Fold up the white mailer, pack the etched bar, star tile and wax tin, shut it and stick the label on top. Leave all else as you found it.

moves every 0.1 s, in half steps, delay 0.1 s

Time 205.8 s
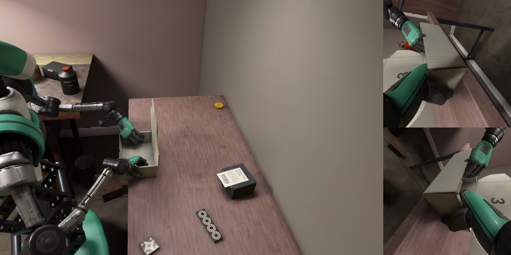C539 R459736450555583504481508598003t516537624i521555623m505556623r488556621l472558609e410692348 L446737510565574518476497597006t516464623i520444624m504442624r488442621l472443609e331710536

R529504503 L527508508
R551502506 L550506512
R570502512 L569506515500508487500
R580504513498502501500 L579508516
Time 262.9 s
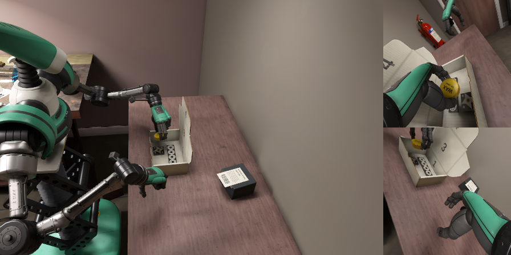C539 R476708412500600500569500572060t514509624i523585625m506584625r490540566l479539560e395684347 L476712493509598482456521588050t515487625i523422626m506422625r490457556l478458551e393702553

L510522426507526508500
L507538455511524517500
L505550477516520521500
L504556491518516520500
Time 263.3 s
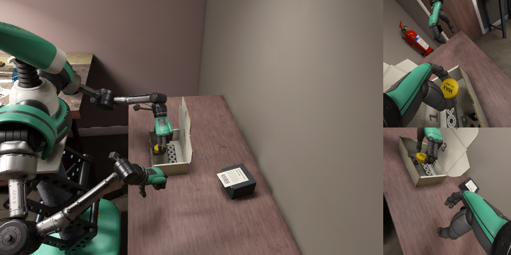C539 R476708412500600500569500572060t514509624i523585625m506584625r490540566l479539560e395684347 L478717478500599485472514595050t515487625i523422626m506422625r490457556l478458551e404699543

L503558496516514516500
L499558498511510512500
L495556498
L495544498501502502500
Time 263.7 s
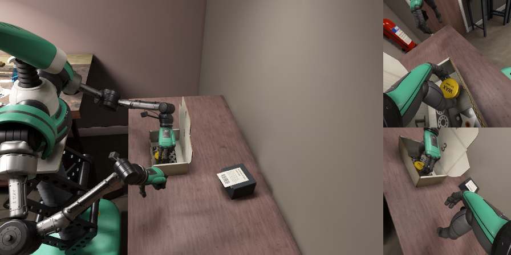C539 R476708412500600500569500572060t514509624i523585625m506584625r490540566l479539560e395684347 L478729477486599496481501598050t515487625i523422626m506422625r490457556l478458551e409695537

L498532501
L500520500
L500512500
hold
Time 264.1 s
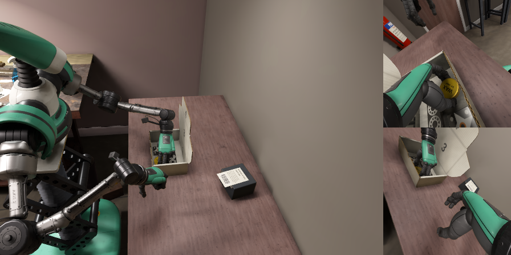C539 R476708412500600500569500572060t514509624i523585625m506584625r490540566l479539560e395684347 L478736477485599497482500598050t515487625i523422626m506422625r490457556l478458551e408697535

hold
Lt501491499i500507499m500502500
Lt500497500i500502500m500501500
Lt500501500i500499500m500499500
Lt500501500i500498500m500498500
Lt500502500i500498500m500498500
Lt500502500i500498500m500497500
Lt500505500i500494500m500494500r500501501l500501501
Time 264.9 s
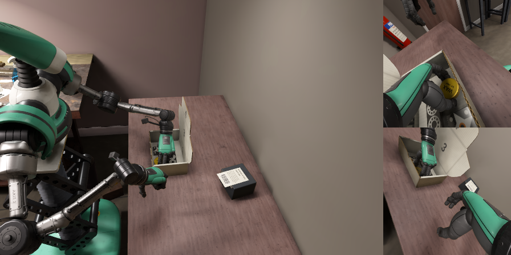C539 R476708412500600500569500572060t514509624i523585625m506584625r490540566l479539560e395684347 L478737477485599497482500598054t515489625i524420626m506420625r490457556l478458551e408697535

Li500495500m500493501r500501502l500500503
Lt500504500m500494501r500502506l501502505
Lm500495501r500501504l501501503
Lt500499500l501502504
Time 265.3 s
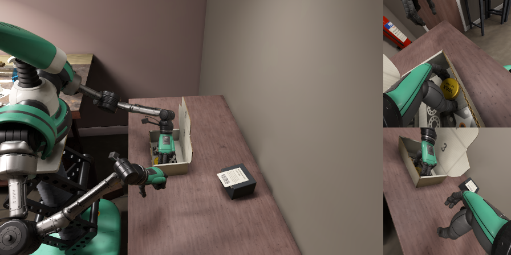C539 R476708412500600500569500572060t514509624i523585625m506584625r490540566l479539560e395684347 L478736477485599497482501598063t515494625i524415626m506415625r490459560l478460555e408697535

L499502498r501502503
Ll501501503
Lt500499500r500501503
hold
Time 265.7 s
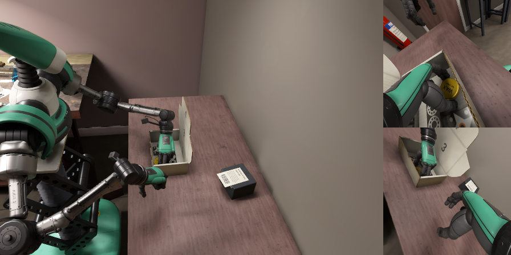C539 R476708412500600500569500572060t514509624i523585625m506584625r490540566l479539560e395684347 L478737477485599496482501598063t515493625i524415626m506414625r491461564l479461559e408697535

L500498500
L500490500r500499501l500500501
L500476500m500499501r500499501
L498458501498500496500m500502500r500499501
L497442506493498492500
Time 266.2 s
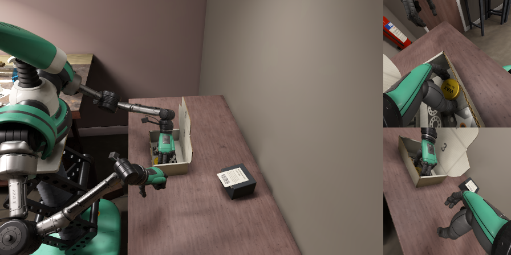C539 R476708412500600500569500572060t514509624i523585625m506584625r490540566l479539560e395684347 L478735477485599497482501598064t515492625i524415626m506412626r490460565l479461560e408697536

L494434510486498487500
L493430513481498481500m500501500
L492432515480498479500
L493446513483498482500
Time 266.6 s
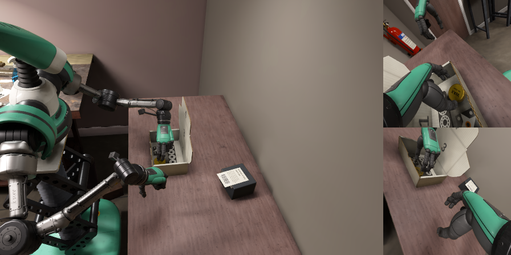C539 R476708412500600500569500572060t514509624i523585625m506584625r490540566l479539560e395684347 L477722478494599488481510598063t515492625i524415626m506414626r490460566l479461560e406698541

L496464509489500488500
L497484504494500494500
L500494500
hold
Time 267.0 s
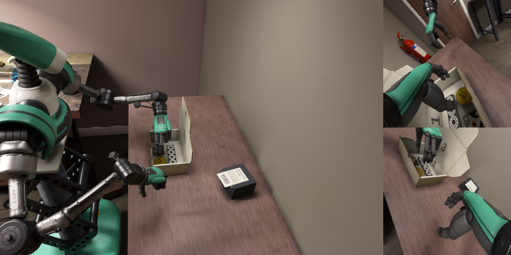C539 R476708412500600500569500572060t514509624i523585625m506584625r490540566l479539560e395684347 L477714480504598480482520596063t515492625i524415626m506414626r490460566l479461560e402699544

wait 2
Lt500502500i500497500m500499500r500500501
Lt500508501i499490501m499494501r500501514l501501504
Lt500515499i498487500m499486500r498489539l501500525
Lt500516498i497484498m498483499r495459553l497476545
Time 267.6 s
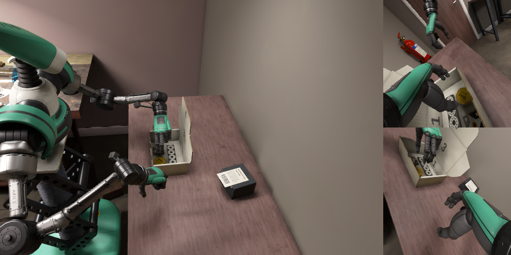C539 R476708412500600500569500572060t514509624i523585625m506584625r490540566l479539560e395684347 L477714479504598480482521596069t515495625i524410626m506412626r490461570l479462561e402699544

Lt500512498i498490498m498486499r496435538l491443539
Li499494499r500452516l493441517
Lr502474500l496459496
Lr501489498l500486494
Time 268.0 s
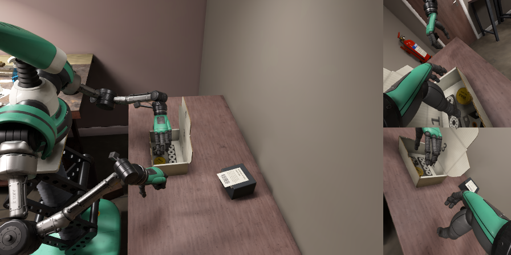C539 R476708412500600500569500572060t514509624i523585625m506584625r490540566l479539560e395684347 L477714479504598480482521596096t515512623i521394624m504394625r486404623l472412609e402699544

Ll500493496
Rt501498500i500503501m500501500r500500501
Rt500491501i499509502m500507501r500498512l501499504
Rt500484500i498516500m499515501r499508537l501501526 Ll500500501
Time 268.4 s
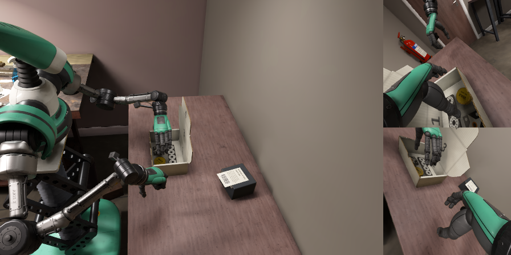C539 R476708412500600500569500572061t515509624i523586625m506584625r490540566l479539560e395684347 L477714479504598480482521596096t515512623i521396625m504394625r487393621l472396602e402699544

Rt500482498i498515498m498519500r496541553l497524546
Ri499511498m498515500r498567539l492560538 Ll500501500
Rm499508499r499556516l492562514
Rr500523500l497535497 Ll500498499
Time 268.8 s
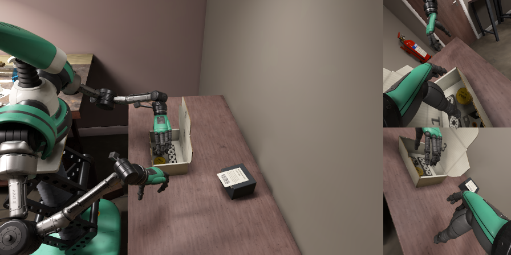C539 R476708412500600500569500572096t515490623i521604625m504604626r487577622l475564608e395684347 L477714479504598480482521596096t515512623i521396625m504394625r487393621l472398603e402699544

Rr500509498l500512495
Rl500507496
hold
R504498503503502501500t500511501i500495500m500494500r500493500l500493503 L503502505502500499500t500495502i500505501m500505500r500506500l500505503
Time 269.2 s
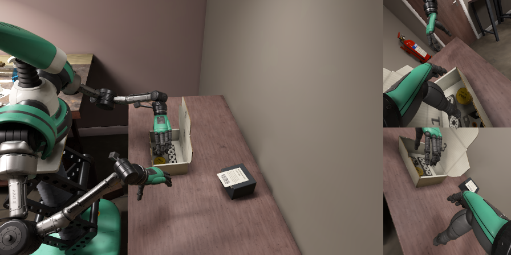C539 R476708412500600500569500572096t515488623i521604625m504607625r487606621l472601604e395684347 L477714479504598480482521596096t515512623i521396625m504394625r487393621l472396603e402699544

R514498509507504505500t500516501i500489500m500488500r500487500l500489505 L508510511506498494500t500489502i500511501m500511500r500512500l500509505
R529498516515506510500t500516501i500490500m500487500r500487500l500489504 L517524523515494490500t500488501i500510500m500512500r500512500l500509504
R545498524524510514500t500513500i500493498m500488500r500488500l500490501 L524536535523490483500t500489500i500506499m500512500r500512500l501509504
R556496529529514516500t500514500i500492499m500488500r500487500l500489500 L528544544528488480500i500507499m500512500r500512500l500507502
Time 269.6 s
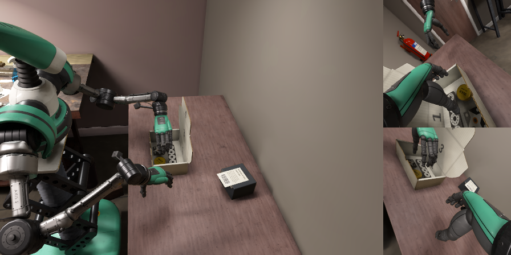C539 R479708413496600505571499571077t515503624i521593626m504596625r487595621l473590609e398685349 L479716482508599485481517597083t514504625i521407626m504404625r487404621l472404607e402699545

R560496531530516518500t500512500i500488500m500488500r500488500 L531548545529486478500i500510500m500512500r500512500l500511502
R560496531531516520500t500504500i500486500m500488500r500489500l499498499 L529550541526488481500t500497499i500510500m500512500r500512500l500513501
R558498532533518519500t500502500i500494500m500495500r500495500l500499500 L526548531519492485500t500491500i500511500m500505500r500505500l500505500
R557500530533518519500t500502500i500495500m500495500r500496500l500499500 L522544520511494492500t500489500i500504500m500505500r500505500l500504500
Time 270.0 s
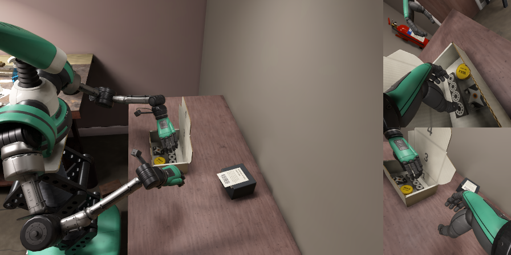C539 R490707420485595527578495562049t515516624i521580625m504581625r487580621l473579609e408690357 L485726491522597505473501596063t515496625i521417626m504419625r487419622l472418610e399699549

R557500530531516520500t500504500i500498500m500499500 L516538509t500490500i500504500m500504500
R557500530531516520500t501516497i500492499m500496499 L511528503t500499500i500504500m500502500
R558502532531516520500t500502500i500498500m500499500 L505516502501500497500t501486498i500511498m500506499
R557502530533518519500t500496500i500501500m500499500 L501508502t500497500i500500499m500501500
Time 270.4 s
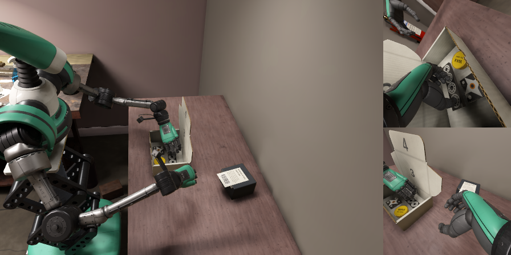C539 R502707427477584549586494551039t515522624i521574625m504576625r487576621l473578609e417694367 L489733494525596511471497596046t515485625i521424626m504424625r487424622l472421610e399700548

R557502530532518517500i500503501 L499508503t501488498i500504499m500503499
R557504533530518518500 L499506503501500502500t500503500i501496501m500498500
R557504533531516520500 Li501495501
R557504538527516517500t500500501
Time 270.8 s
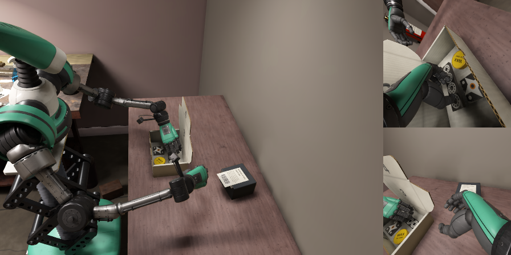C539 R513706434474567570592496539042t515518624i521575626m504576625r487576621l473578609e424696377 L489734494526596511471497596034t516476624i521428624m504427625r487424622l472422610e399701548

R555504543524514514500 Li501495501
R545502553515510510500 Li501494501
R525500559507504505500
R509498554
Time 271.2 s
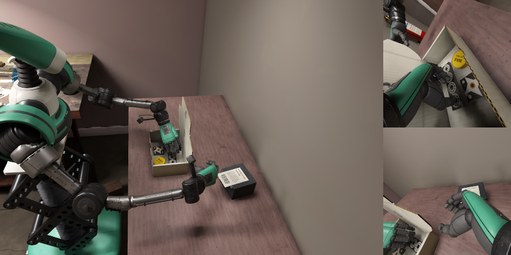C539 R524706443474551582595500530042t515518625i521575626m504576625r487576621l473578609e431694388 L489734495526596511471497596040t515481624i521427625m504425625r487424622l472422610e399701548

R499500539 Li500493501
R496500522
R498500508 Li500493501
Li501493501
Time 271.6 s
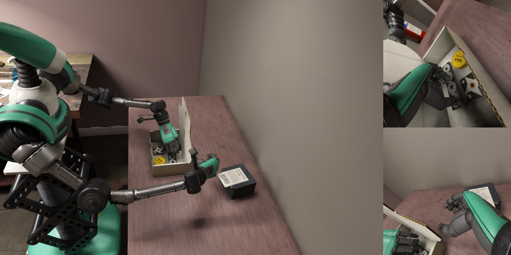C539 R525706452474550583596500529042t515518625i521575626m504576625r487576621l473578609e432695392 L489734495526596511471497596041t515481624i521426625m504425625r487424622l472422610e399701548

Li501493501
Li501493501
Li501493501
Li501493501
R503502501 Li501493501
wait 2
Li501493501
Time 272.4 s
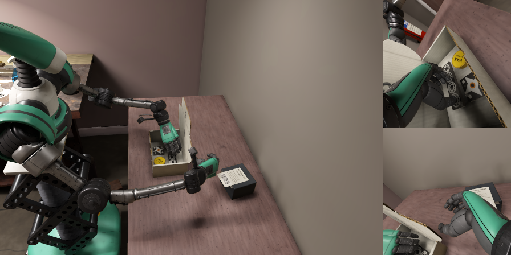C539 R525706453475550583596500529042t515518625i521575626m504576625r487576621l473578609e432695392 L489733495526596511471497596042t515481624i521424626m504425625r487424622l472422610e399701548

hold
L499510498
L499514498i501494501
L499520498
L500526500
L500528500
L500530500
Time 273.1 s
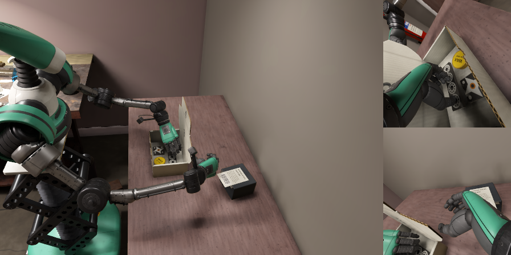C539 R524706452475550583596500529042t515518625i521575626m504576625r487576621l473578609e432695392 L489734494527596509471499596041t515481624i521426625m504425625r487424622l472422610e398701548

L499532503
L499534503
Li502491501
hold
Li502490501
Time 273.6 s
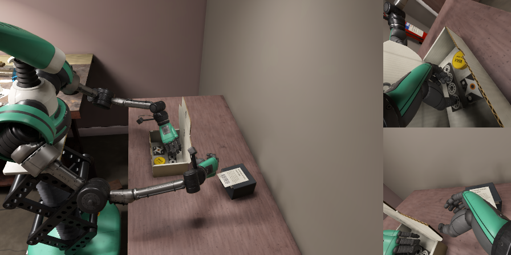C539 R524706452475550583596500529042t515518625i521575626m504576625r487576621l473578609e432695392 L489734494528596508471500596040t515481624i520427625m504425625r487424622l472422610e398701548

Li502489502
Li503489502
R504502500
R498502496 L499534503i503489502
R487502493t500499500i500501500r500501500l500501500 Li503488502
R472500490
R460500490t500498500i500502500m500502501r500502500l500502500
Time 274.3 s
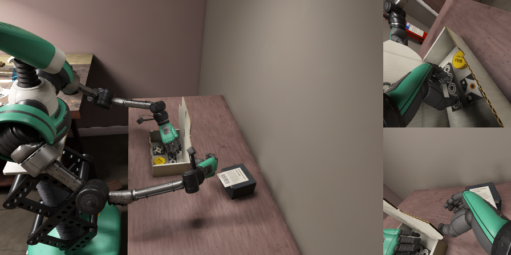C539 R523706452475550583596500529042t515518625i521575626m504576625r487576621l473578609e430696391 L489734494528596508471500596040t515481624i521426625m504425625r487424622l472422610e398701548

R454500495t500497500r500502500l500502500
R454502504m500502500 Li503487502
R459502517503500501500t501494500i500502500m500502500r500502500l500502500
R463502529t502494500i500501500m500501500r500501500l500501500 Li503486502
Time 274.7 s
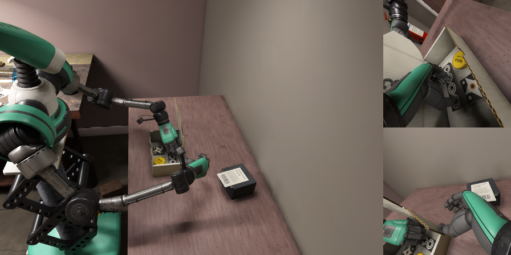C539 R513705451475550583596500529043t514519624i521577626m504577626r487578621l472580609e423701385 L489734494528596508471500596040t515481624i521426625m504425625r487424622l472422610e398701548

R471502539501500502500t502493500 L499536503
R479502541500502500500t503498500i500498500m500497500r500498500l500497500 Li503485502
R487502539501504502500t503504500i500497500m500498500
R493502533501504502500t503511499i500494499m500497499r500495500l500495500 Li503485501
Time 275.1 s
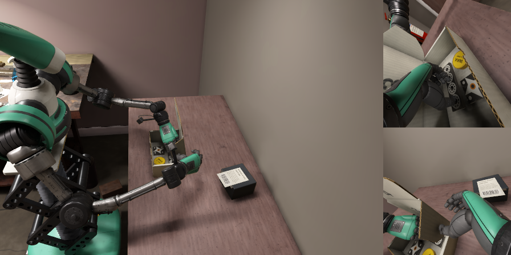C539 R506705457476550583596499528046t513517624i521578626m504578626r487579621l472580609e418705384 L489734494528596508471500596040t515481624i521426625m504425625r487424622l472422610e398701548

R499504528501504502500t503522496i499489498m500494499l500497500 Li503484501
R502504524500504500500t503523494i499487497m500493498r500495500l500496500
R504504520500506500500t503526491i499485497m500491498l500497500
R506504519t502514496i500490498m500495499r500495500l500495500
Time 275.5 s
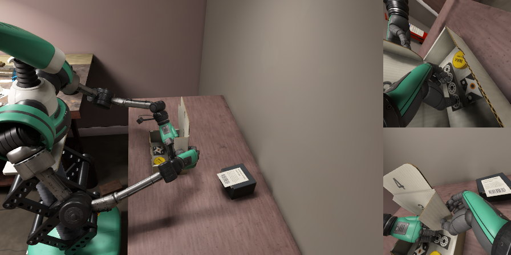C539 R505705463478550584597499526021t515534622i520569624m504571624r487573621l472575609e417706385 L489734494528596508471500596041t515481624i521426626m504425625r487424622l472422610e398701548

R508504519501504502500i500489498m500495500r500493500l500493500 Li504483500
R508504519t502508498i500487497m500495500r500493500l500493500
R507504517498502501500t501506498i500490497
R506504515498502501500t502510496i500489497m500495499r500496500l500496500
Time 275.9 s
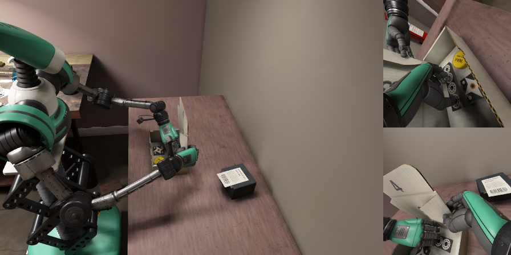C539 R505705465481550585597500522004t515544619i520562623m504564624r487566622l472568609e417707387 L489734494528596508471500596041t515481624i521426625m504425625r487424622l472422610e398701548

R506502515500502500500m500497499
R506504515501502502500t503515494i500487496m500495499r500497500l500497500 Li503483501
R505504518500502500500t504520490i500484494m500494498 Li503482502
R505504518t505522489i500482493m500492498
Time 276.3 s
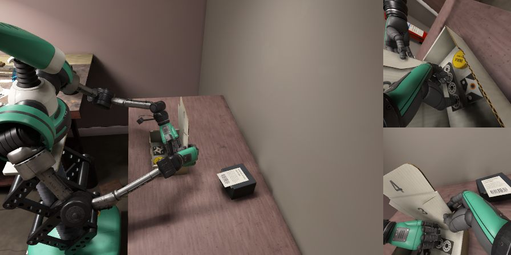C539 R506705466483550585598500520001t515545619i520560623m504561623r487562622l472564609e417707387 L490734494528596509471500596041t515481624i521426624m504425625r487424622l472422610e398701548

R503504519500500500500t505523488i499481492m500492497r500497500l501498500
R504504520501500502500t505523488i499480492m500491497r501494498l501497500
Rt505524487r501494498 Li503480501
Ri499479491m501491496r501494498
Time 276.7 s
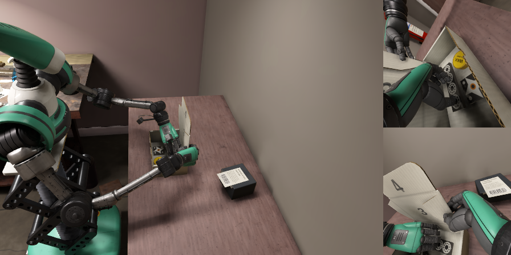C539 R507705466485550585598499518000t515546619i521560624m504560624r487560622l473561609e417707387 L489734494528596509471500596040t515481624i521427625m504425625r487424622l472422610e398701548

Li503479501
hold
Li503478500
hold
